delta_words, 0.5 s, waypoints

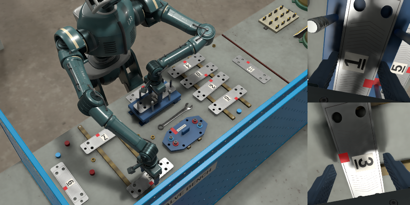R -23 1508 744, 1 100 0, -67 0 74, 76. L 1 1468 1157, 1 100 1, -64 0 77, 63. Base. Camera 2364, 0 80 61, 100 0 0

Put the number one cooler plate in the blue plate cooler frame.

R right 0 L right 1 down 16 away 1 tipaway 0 close 9
